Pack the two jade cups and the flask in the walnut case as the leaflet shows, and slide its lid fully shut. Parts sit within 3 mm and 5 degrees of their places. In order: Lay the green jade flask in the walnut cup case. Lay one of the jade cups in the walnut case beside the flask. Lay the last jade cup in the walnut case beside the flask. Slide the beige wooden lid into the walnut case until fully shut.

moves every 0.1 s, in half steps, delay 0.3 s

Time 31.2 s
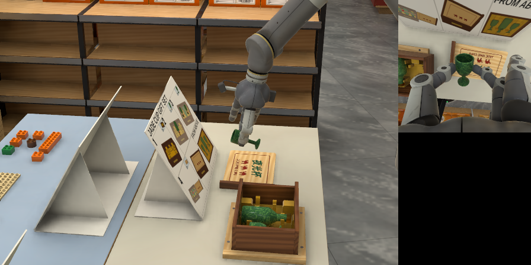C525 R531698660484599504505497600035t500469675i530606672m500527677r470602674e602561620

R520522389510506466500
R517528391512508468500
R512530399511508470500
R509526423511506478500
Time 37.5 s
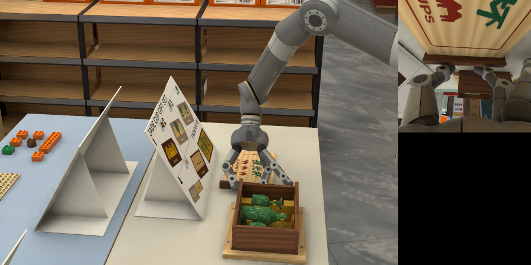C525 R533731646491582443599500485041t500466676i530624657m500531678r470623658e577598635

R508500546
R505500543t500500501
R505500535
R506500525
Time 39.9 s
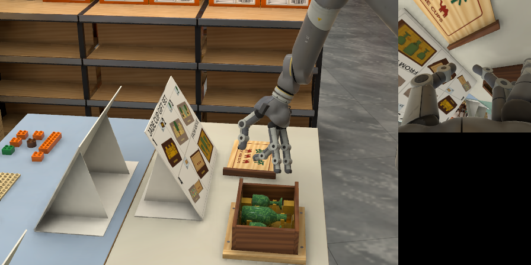C525 R537710664452587492562528426037t500469676i530624657m500529678r470623658e594567620

R498486501504554492500
R498492501499548491500
R498498504497534492500
R496498505498518494500
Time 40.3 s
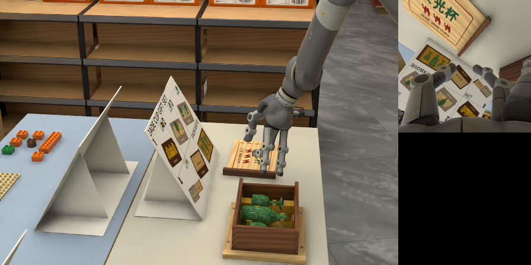C525 R538705664455587520526535410037t500469676i530624657m500529678r470625657e598561606

R495498503497512495500
R498498501494512495500
R501502504491516494500
R499508506489518491500
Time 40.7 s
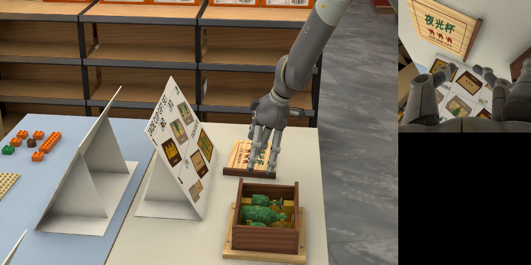C525 R539704665467590530503532405037t500469676i530624657m500529678r470625657e603558613

R498510504486518490500
R498516504484516491500
R497524507483516490500
R496528505486512490500
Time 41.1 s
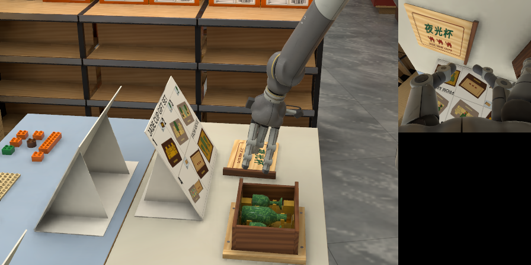C525 R539705666477593527491526404037t500469676i530624657m500529678r470625657e609560631

R498522504492506496500
R501512502
hold
hold
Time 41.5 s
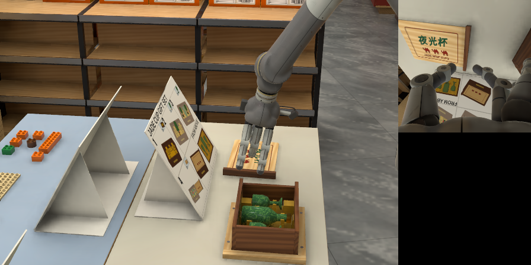C525 R538710667486597519483516403037t500469676i530624657m500529678r470625657e607565640

hold
R498512501t500504500m500495500
R498528504
R496544505t500500501m500499500
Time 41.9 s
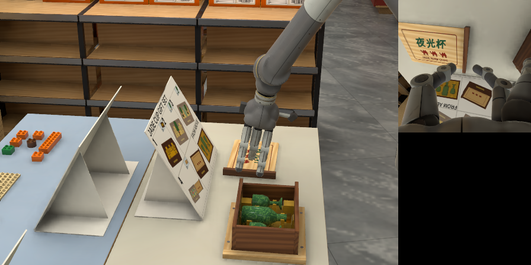C525 R538711667486597518482516403037t500469676i530624657m500529678r470625657e607565640

R495552506t500506499i500498502m500491498r500498502
R495554506t500502500i500501500m500499500r500500501
R495552506t500506498i500498502m500491497r500498502
R496542505t500500501i500501499m500503501r500501499
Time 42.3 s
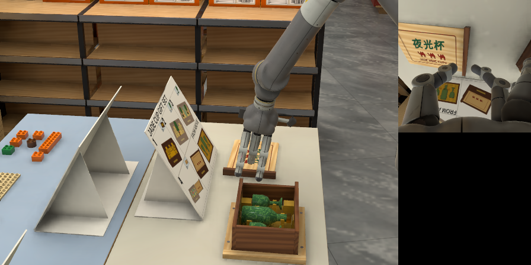C525 R538717667486597518482516403031t500471676i530624657m500525678r470625657e603569641

R498530504
R500518503t500498501
R501510502
Ri500502498
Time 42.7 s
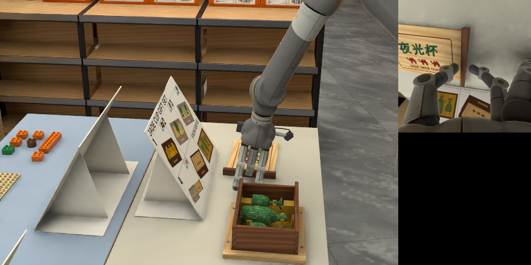C525 R537728669486597518482516403021t500475675i530622659m500520676r470623658e596576643

hold
Ri500503497m500502501
hold
Rt500505500m500498501
Rt500506500m500497501
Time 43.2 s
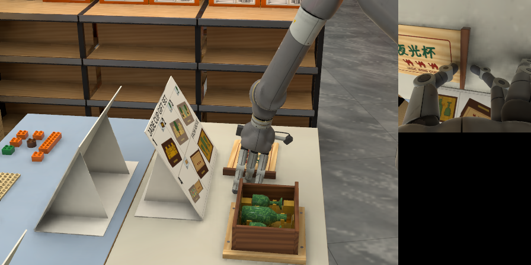C525 R536731669485597518482515403027t500473676i530622659m500523677r470625656e594578643

Rm500496501
Rt500506500i500503497m500495500
Rt500506500m500495500
Rt500506500m500495500
Rt500506499m500495500
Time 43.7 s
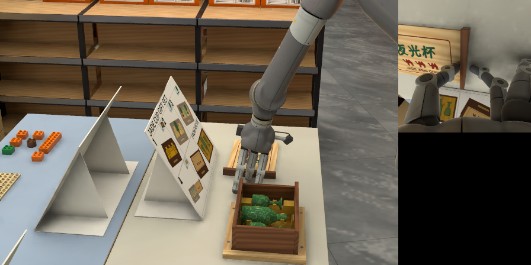C525 R536731669485597518482515403020t500477676i530622659m500521678r470625656e595578643

Rt500507499m500498500
Rt500509496i500501499m500488495r500497503
Rt500517492i500498502m500476488r500493506
R500502497t500524488i500494505m500466481r500493506
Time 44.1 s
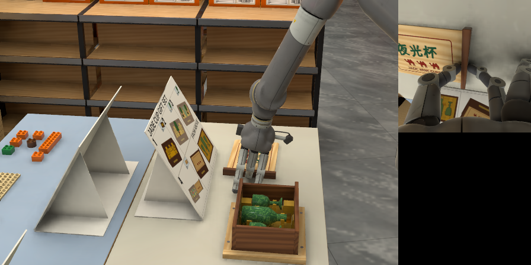C525 R537730669486597519482516403012t500480677i530622659m500516679r470625656e594578642

R500486497t500523489i500491507m500467482r500492506
R503466500500498500500i500490508r500492506
R506442501504484499500t500520491i500492506m500470485r500492506
R511426502508468497500t500514494i500492505m500478490r500492505
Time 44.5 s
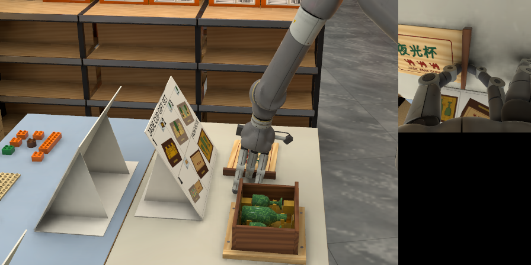C525 R537730669486597518482516403008t500483676i530621661m500515678r470620661e594578642

R525422504509456496500t500511496i500495503m500483493r500492505
R536430509511450495500t500513495i500497502m500480491r500492505
R540440511511446495500t500516493i500495503m500477489r500492505
R541450510511444495500t500519492i500496502m500474487r500492505
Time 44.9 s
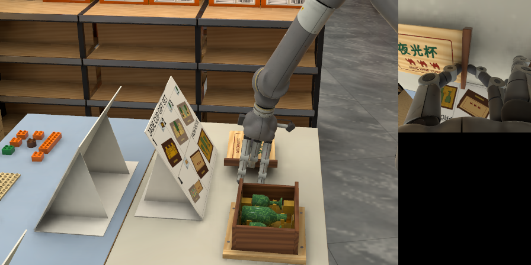C525 R538719669484597519495518402008t500483676i530609669m500514677r470610668e603570643

R541458513509446496500t500521490i500498501m500471485r500494503
R538464515507448495500t500523489i500498501m500468483
R534470518505448497500i500497501
R531476517505448497500r500498501
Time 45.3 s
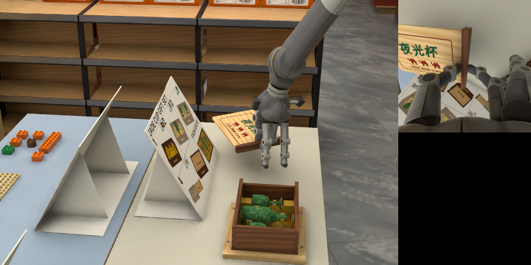C525 R546705671480596520536526410009t500482676i530603673m500514677r470601674e619560644

R529482517505446497500i500497501r500498501
R526486516503446498500i500496502
R523490518502446496500
R519492521502444496500i500496502r500499500
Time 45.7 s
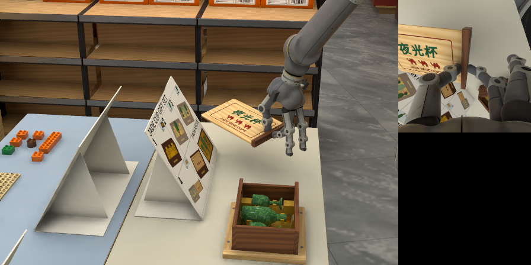C525 R554698675476596515569528433008t500483676i530600674m500514677r470597676e635558650

R515496519500444497500
R513500518500444497500
R508504519499442496500
R505508521499442496500
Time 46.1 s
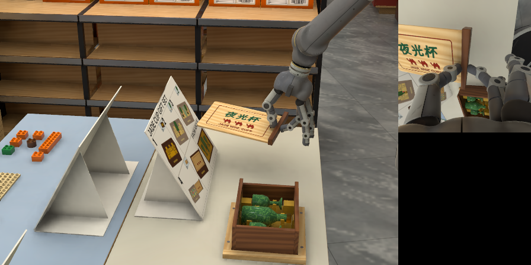C525 R559696678475596506591526469008t500483676i530596676m500514677r470595676e650563661

R502512520497442495500
R499514520497440495500
R497516519497440495500
R493518517498440494500
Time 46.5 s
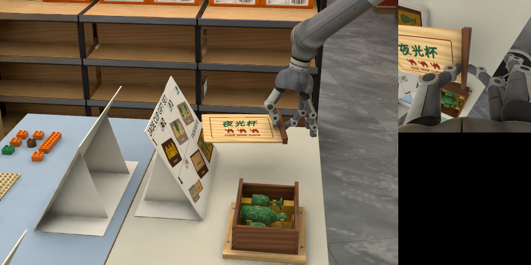C525 R562696682478597495597523512008t500483676i530595676m500514677r470595676e660576674

R489520515498440494500e474568536
R487522516495440493500
R484524516495438493500
R483526514497438492500
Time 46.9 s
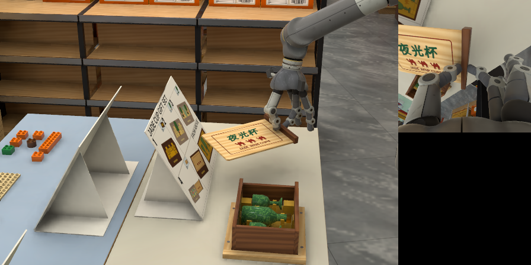C525 R561700686487598485582519555008t500483676i530595676m500514677r470595676e659591685

R481526511497442492500
R482526510497446492500
R486522508498456494500
R487518502498468497500
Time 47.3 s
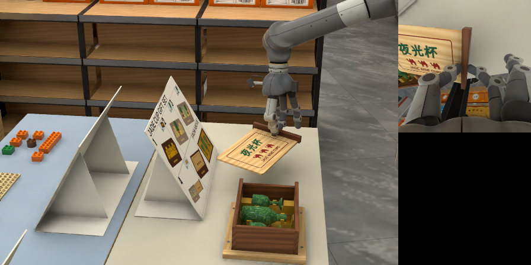C525 R558705690502598479548518586008t500483676i530595676m500514677r470595676e649605690

R493510500499482498500
R497506500499492498500
R499502498500498500500
hold
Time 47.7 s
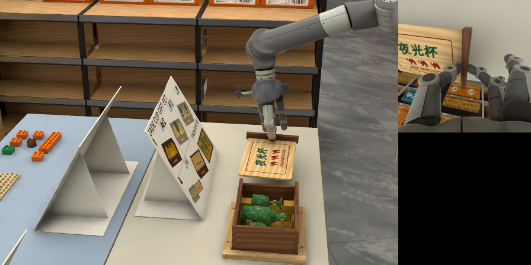C525 R555711691514597479515518597008t500483676i530595676m500514677r470595676e638614691

hold
hold
R500500497
R500502493498502501500
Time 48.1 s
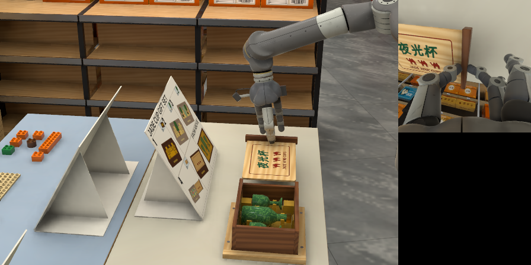C525 R555712691515597480513518597008t500483676i530595676m500514677r470595676e637614691

R501504492
R501504492
R499502491498500501500
R499500491
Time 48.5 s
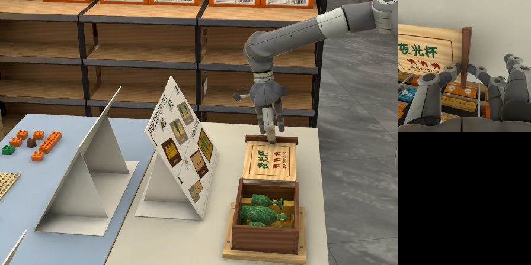C525 R555712691515597480514518597008t500483676i530595676m500514677r470595676e638614691

R499500491
R499500491
R499500488e501504502
R500500490e501504502
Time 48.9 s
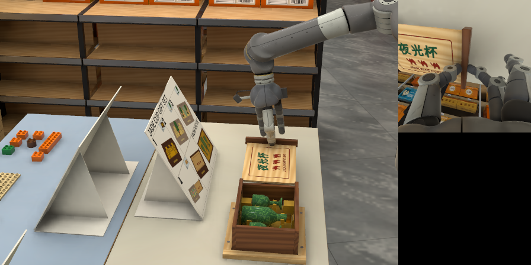C525 R555713689514597479514519597008t500483676i530595676m500514677r470595676e638614691

R499500491e498504501
R497500492
hold
hold
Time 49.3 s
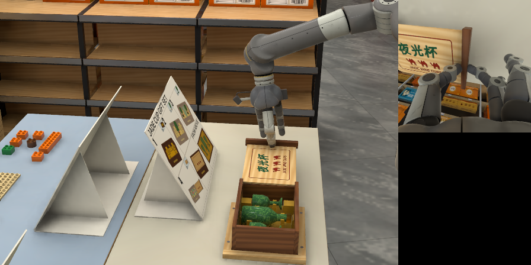C525 R555713687514597479514519597008t500483676i530595676m500514677r470595676e638615691

R502498499
hold
R499498496
R497500482
R495500462
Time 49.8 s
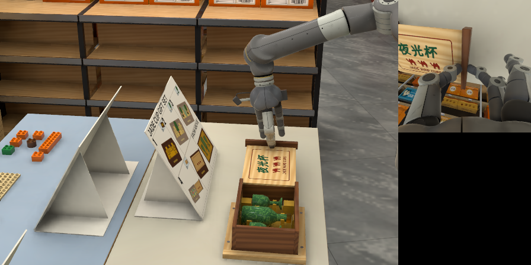C525 R554713686514597479514519597008t500483676i530595676m500514677r470595676e638615691

R492498440
R489498422
R490498416e483490493
R489498415e480492492
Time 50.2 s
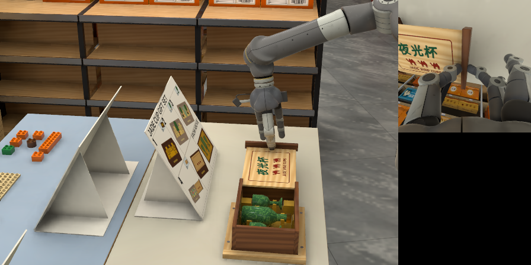C525 R554713681514597479514519597008t500483676i530595676m500514677r470595676e637614691

R489498415e476490490
R490498416e473490489
R490498416e472490488
R490500419e469494487
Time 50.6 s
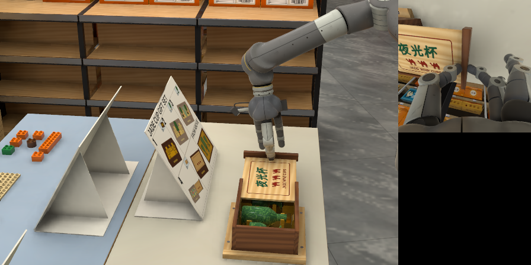C525 R551713661514597480514518597008t500483676i530595676m500514677r470595676e632610688

R491500428e472496488
R491498438e475496488
R494498450e479498490
R494498460e483498493
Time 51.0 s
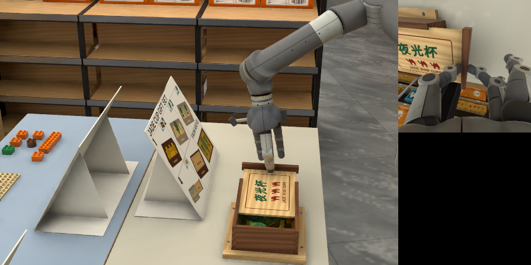C525 R549713645514597480514518597008t500483676i530595676m500514677r470595676e626608686

R497500471e487500495
R498498480e492500496
R499498488e497502500
hold
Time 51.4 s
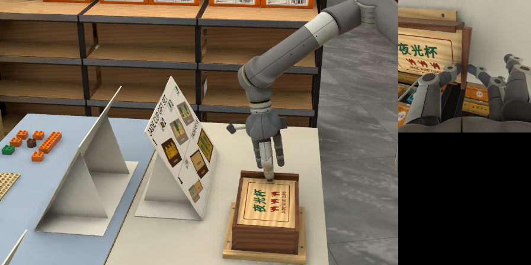C525 R547713633514597480514518597008t500483676i530595676m500514677r470595676e621607684

R499498496
hold
hold
hold
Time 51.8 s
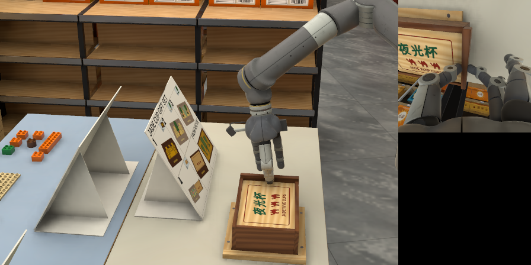C525 R547713630514597480514518597008t500483676i530595676m500514677r470595676e619607683

Rt500511495m500483493
Rt500501500m500499500
R500496497t500498500m500501500
R500494497t500497500m500502500
Rt500496499m500502499
R500494500t500492500i500508496m500506499r500509496
R500478500t500492500i500517491m500508499r500519490
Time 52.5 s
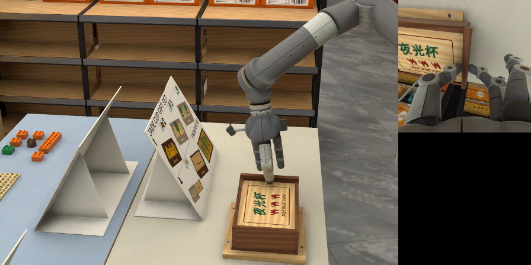C525 R547712630514597479514519597014t500481676i530595676m500518678r470595676e620607683

R502460499502500503500i500517490m500506500r500519489
R512440496508502514500i500515490m500503501r500515490
R526422492513502525500i500511491r500510492e575428496
R541410489517504535500i500511491r500510492e602416489
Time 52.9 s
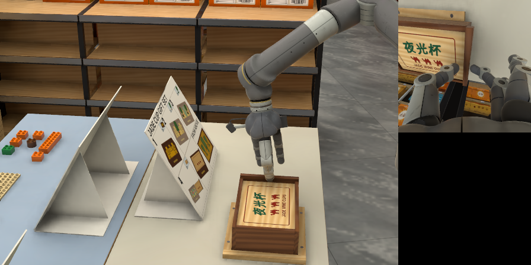C525 R547709630513597479514519597026t500474676i530607671m500524677r470608670e620605683

R547410487516506537500i500508493
R545428488513504530500
R535450490509504520500i500503498
R518470495504502512500r500501499
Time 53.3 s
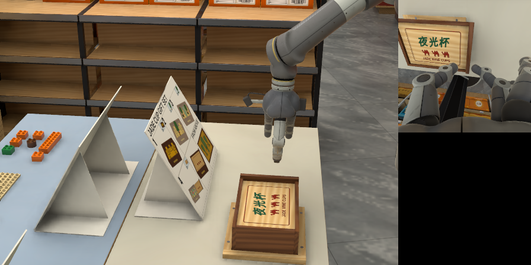C525 R554688627488599492514510599030t500472676i530622659m500526678r470623658e642585679

R509484499501500504500
R503494500
R500498500
hold
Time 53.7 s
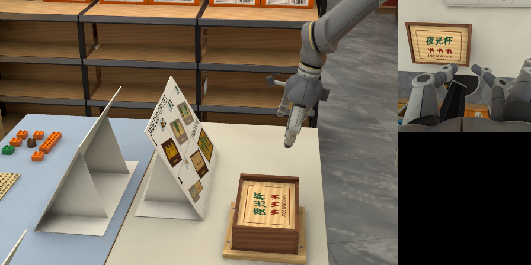C525 R559680626477597497514506599030t500472676i530625657m500526678r470624658e654577675

hold
hold
hold
hold
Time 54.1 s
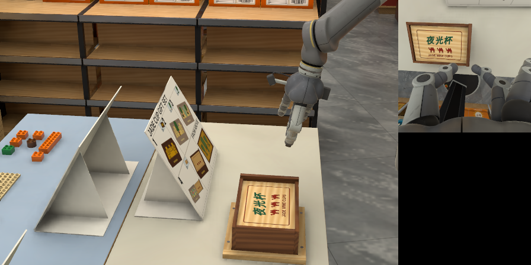C525 R559680626478597497514507599030t500472676i530625657m500526678r470624658e654577675

hold
hold
hold
hold
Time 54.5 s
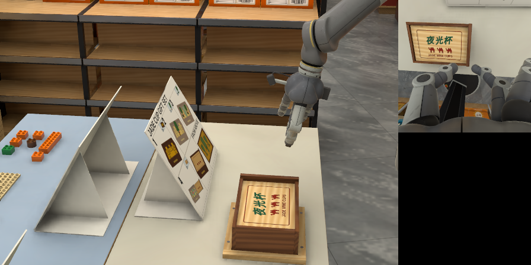C525 R559680626478597497514507599030t500472676i530625657m500526678r470624658e654577675

hold
hold
hold
hold
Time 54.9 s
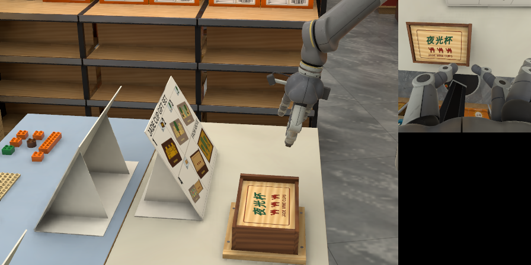C525 R559680626478597497514507599030t500472676i530625657m500526678r470624658e654577675

done
